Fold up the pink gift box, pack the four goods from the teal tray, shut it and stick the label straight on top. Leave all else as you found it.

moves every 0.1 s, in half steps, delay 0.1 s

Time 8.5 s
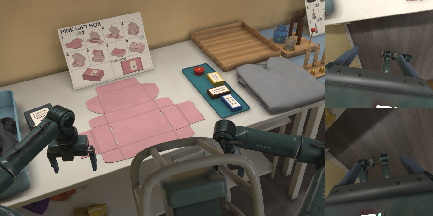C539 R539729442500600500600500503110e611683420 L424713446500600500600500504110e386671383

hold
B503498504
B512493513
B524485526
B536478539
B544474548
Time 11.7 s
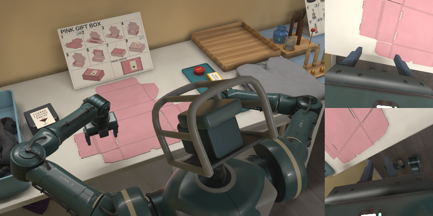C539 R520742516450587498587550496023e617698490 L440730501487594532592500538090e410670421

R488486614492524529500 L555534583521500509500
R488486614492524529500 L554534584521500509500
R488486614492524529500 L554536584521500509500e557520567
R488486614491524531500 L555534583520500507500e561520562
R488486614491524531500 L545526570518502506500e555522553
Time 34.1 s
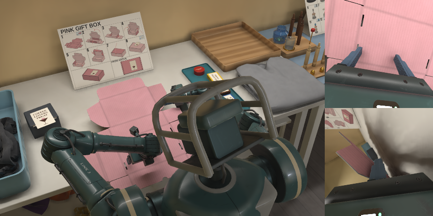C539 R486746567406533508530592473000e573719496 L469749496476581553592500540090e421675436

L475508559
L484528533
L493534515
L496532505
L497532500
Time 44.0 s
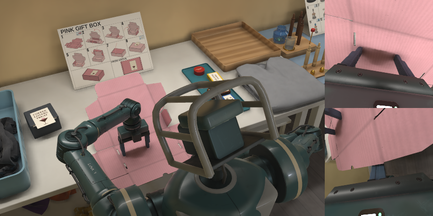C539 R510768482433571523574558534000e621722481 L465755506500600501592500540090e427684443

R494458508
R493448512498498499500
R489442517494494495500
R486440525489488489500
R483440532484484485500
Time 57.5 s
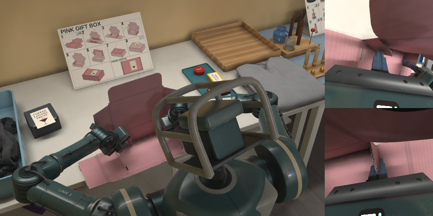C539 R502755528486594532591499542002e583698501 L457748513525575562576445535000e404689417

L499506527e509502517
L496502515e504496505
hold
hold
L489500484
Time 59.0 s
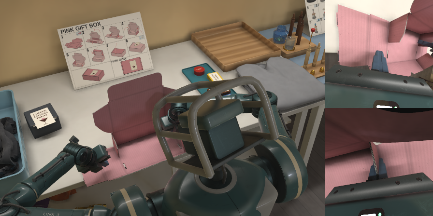C539 R501755528486594533591500540002e583698501 L438744476526583550590460520000e394688381

L500520434497532523500
L512532441499534522500
L518540448500532520500
L524542453501532518500
L528538461499530517500
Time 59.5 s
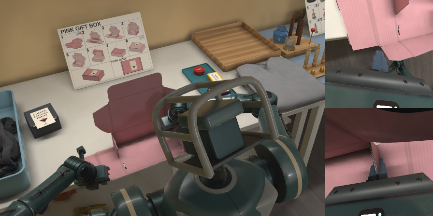C539 R501755528486594533591500540002e583698501 L441752460522587544597479492000e395690371

L541528486499520512500
L550516513501510506500e497492553
L541498532502508504500
L522480540502512507500
L500466546504520508500
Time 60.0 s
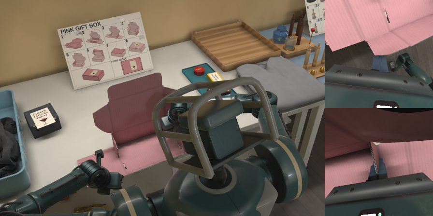C539 R501755528486594533591500540002e583698501 L451753463521588542597487478000e394689382

L488456549504526511500
L490456553506530515500
L506460555508532516500
L518468552508534516500
L531476549509534515500
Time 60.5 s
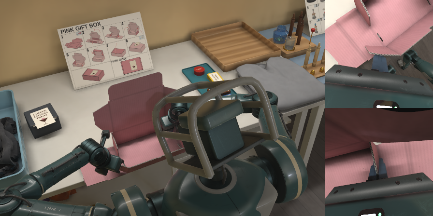C539 R501755528485594532591500540002e583698501 L452743475521588542588502452000e396683393

L541488542509534515500
L552496535508534516500e520480563
L560508524508534516500
L562518515509534515500
L553524503506528512500
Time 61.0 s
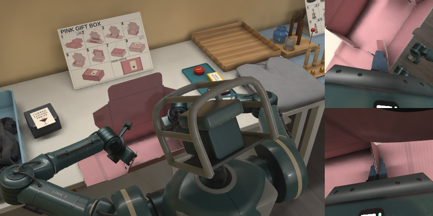C539 R501755528486594533591500541002e583698501 L466742482521588542567518428000e401680408

L538522499504522511500
L523516500
L507510500
hold
hold
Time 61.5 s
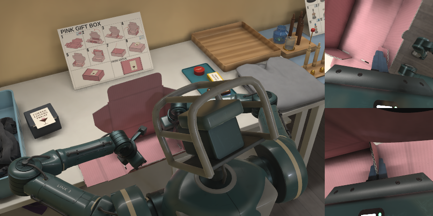C539 R501755528486594533591499541002e583698501 L471745482521588542559523423000e403681413

hold
hold
L496504505
L496506505
hold
L499504504
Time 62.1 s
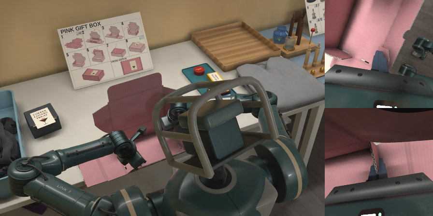C539 R501755528486594533591499541002e583698501 L471745482521588542559523423000e402681413

hold
hold
L478492506498504503540
L455480509495510506540
L432470503491512511540
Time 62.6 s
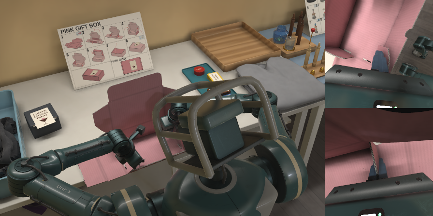C539 R501755528486594533591500541002e583698501 L466743483520589540556523420007e402680411

L421468492490512513540e489480459
L420472473489514514540e486482449
L429480455488518516540
L453490443488524519540
L475498440489530521540
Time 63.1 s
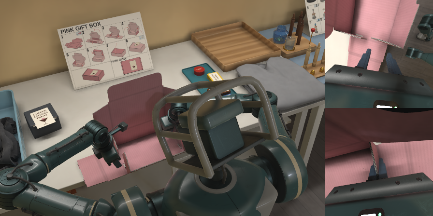C539 R501755528486594533591500541002e583698501 L448736472511595528536522410057e398677398

L488502440489532521540
L490504441489532521540
L488510443490532520533
L487520445494532518500
L482550451499530512500e490522454
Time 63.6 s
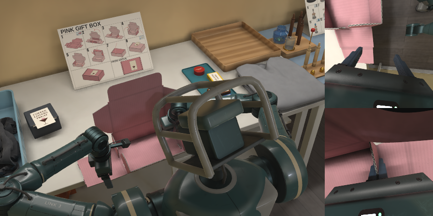C539 R501755528486594532591500541002e583698501 L445738458501598520507520402097e396677390

L480582457506528505500e490538441
L487598475516522502500
L496598492526514500500
L502596504531508496500
L503588512534504496500
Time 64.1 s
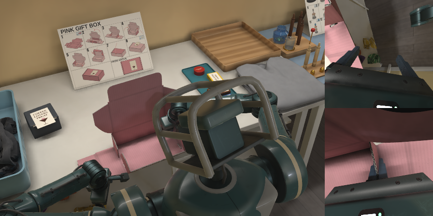C539 R501755528486594532591500541002e583698501 L442761452504593536490536407103e394689377

L501570528538502497500
L494548544541502496500
L489532550539500495500
L487522550535500494500
L491496538524500496500
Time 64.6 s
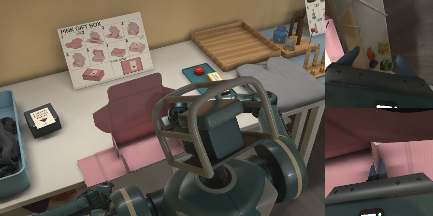C539 R501755528486594532591500541002e583698501 L441773461508576565491565425103e395697374

L495470526511500499500
L497452518
L498444516500498500500
L502440514496494499500
L507436513490492500500e496474515
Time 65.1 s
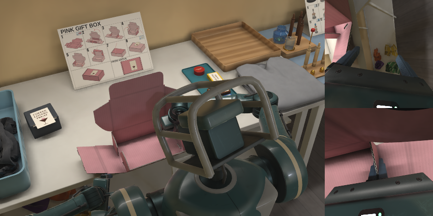C539 R501755528484594532592502540002e584699501 L441762465507573568492568427103e395695372

Re493512500 L515430514487486500500e496466535
L522426514484478501500
L530422513483470499500
L535420514483466499500
L543422520486464499500
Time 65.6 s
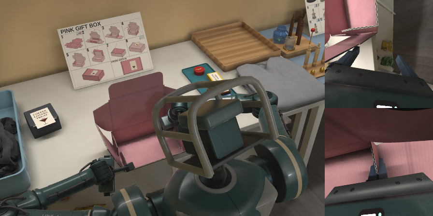C539 R501755528485594532592501540002e583698501 L448742467494582558508558419103e395684387

L553432526490462497500e532434618
L560454534496464499500
L560478536503468502500
L560502536509476505500
L556516536512482504500
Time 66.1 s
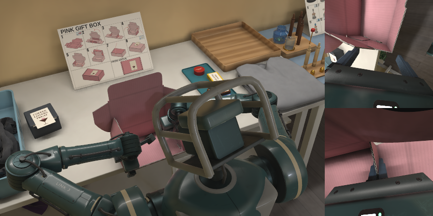C539 R501755528486593532592500540002e583698501 L463732474477582553532557425104e407673418

L545526530512492504500
L533528523511498506500
L516522515
L505510506502502501500
hold
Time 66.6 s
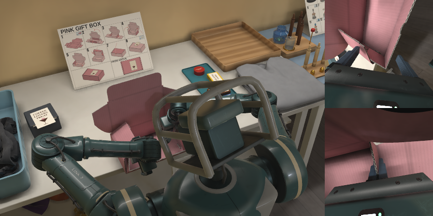C539 R501755528486593533591500540002e583698501 L470737479473576559533565431104e415675430

L500504503
L499504504498500499460
L497504508500500500460
L496502512502500501460
L495502519
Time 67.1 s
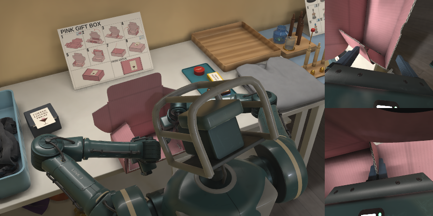C539 R501755528486593533591500540002e583698501 L470737479472576559533565432104e414676430

L493500525503502502500e504492501
L491500531505502504460
L491500531505502504490
L492502527503502502490
L494502521502502501475
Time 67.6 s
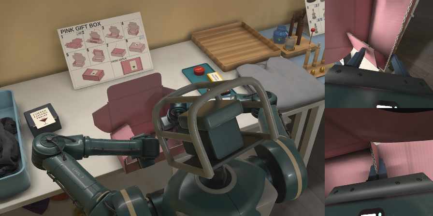C539 R501755528486593533591500540002e583698501 L468736485471572563530569434076e415675430

L498506516495500496500
L500508510486500492500
L503512510476500489500
L500512513470500487500
L500516513467500484500
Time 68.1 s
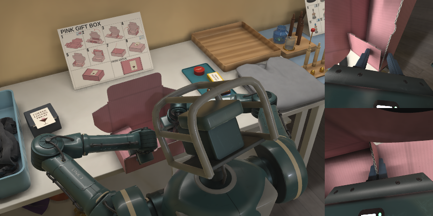C539 R501755528486593533592500540002e583698501 L468737487477583551534556424049e415675429

L500520513465500483500
L499522512465500483500
L497524510465500483500
L493524510468500483500
L490526507467500484500
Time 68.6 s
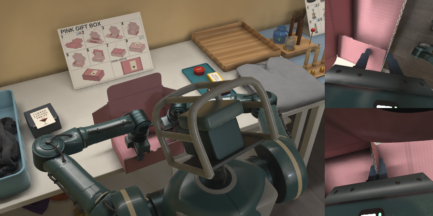C539 R501755528486593533592500540002e583698501 L469741488490597521540523411049e415678431

L486526505465500486500
L484528501464498485500e509520515
L484524495464498488500e509514512
L485520491465500490500
L484514488463500492500
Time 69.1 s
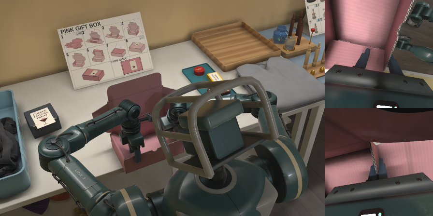C539 R501755528486593533592500540002e583698501 L466745487503599489541489410049e418683435

L481510488463498492500
L481508488466498494500
L482506491471498498500
L483504492478498499500
L482502497487498497500
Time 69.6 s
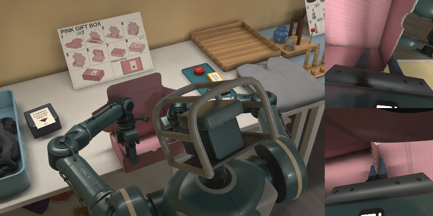C539 R501755528486593533592500540002e583698501 L463745483509592462541462417049e422687439

L480498497488498496500
L478496496485498496500
L478496496487498497500
R503538500 L478498496488498499500
L480500497
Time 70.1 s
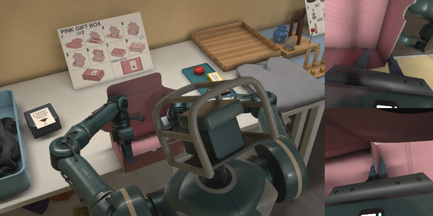C539 R501755528486593533592500540002e583698501 L460744482514588454539453421048e422688439

L485502496494498501500
hold
hold
L492508494495500504500
L493516487493500502500
L493526482492500501500
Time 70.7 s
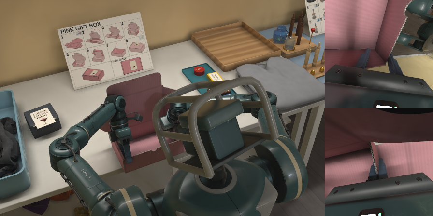C539 R501755528486593533592500540002e582698501 L460744482514587453538451421048e422689439

L493534482490500500500
L491538485490500500500e499516502
L490538487490498500500e500514500
L490544487490498500500
L490548487488498499500
